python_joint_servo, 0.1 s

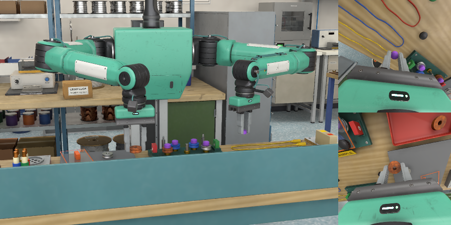R joints 95 22 -99 69 -83 84 -136, 720 -128 105, 0 0 -100, 5 -100 0, 35. L joints 86 56 -89 114 87 -89 87, 531 266 88, 0 0 -100, 49 -87 0, 21. Torso joints 642. Base. Camera 1965 -222 500, -96 15 -23, 15 99 0
right.servo_j([1.654, 0.387, -1.736, 1.209, -1.447, 1.470, -2.382])
right.gripper.move(0.035)
left.servo_j([1.501, 0.969, -1.546, 1.984, 1.513, -1.553, 1.524])
left.gripper.move(0.021)
torso.move(0.642)
base.move(0.000, 0.000, 0.000)

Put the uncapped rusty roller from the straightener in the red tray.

right.servo_j([1.642, 0.378, -1.735, 1.050, -1.445, 1.480, -2.529])
right.gripper.move(0.000)
left.gripper.move(0.000)
